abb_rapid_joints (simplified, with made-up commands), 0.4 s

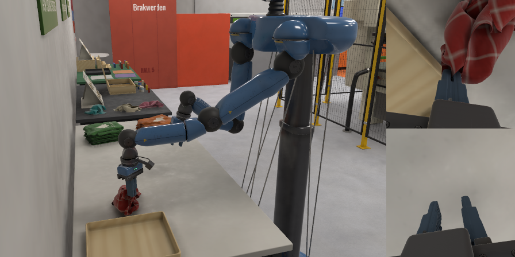R joints -12 -1 129 -3 -114 -80, 436 -153 190, 26 0 -97, 97 0 26, 32. L joints -6 51 35 0 -86 -43, 695 154 119, 0 0 -100, -76 -65 0, 2. Torso joints 736. Base. Camera 830 1440 800, -27 -91 -31, -96 29 0
T_ROB_R: MoveAbsJ [-12.0,-0.6,129.1,-3.4,-113.7,-79.6], v10, fine, tool0;
T_ROB_R: g_MoveTo 32.2;
T_ROB_L: MoveAbsJ [-5.8,50.9,35.4,-0.2,-86.5,-43.3], v10, fine, tool0;
T_ROB_L: g_MoveTo 2.2;
Set_torso [736.3];
Set_base [0.0,0.0,0.0];

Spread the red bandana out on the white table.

T_ROB_R: MoveAbsJ [-12.0,-0.6,129.2,-3.4,-113.8,-79.6], v10, fine, tool0;
T_ROB_L: MoveAbsJ [-5.8,46.8,45.2,0.5,-90.3,-42.8], v100, fine, tool0;
T_ROB_L: g_MoveTo 1.5;
Set_base [0.0,0.1,0.0];
